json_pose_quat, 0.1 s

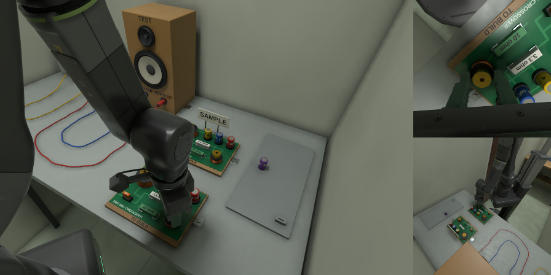R 330 85 846, 0 0 -100, 9 100 0, 34. Base. Camera 243 -175 1310, 40 64 -66, 87 -50 5
{"arm": {"position": [0.330, 0.085, 0.846], "rotation": [0.000, -0.043, -0.999, 0.000], "gripper": 0.034}, "base": [0.000, 0.000, 0.000]}

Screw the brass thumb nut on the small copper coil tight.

{"arm": {"position": [0.330, 0.084, 0.846], "rotation": [0.000, 0.217, -0.976, 0.000]}}
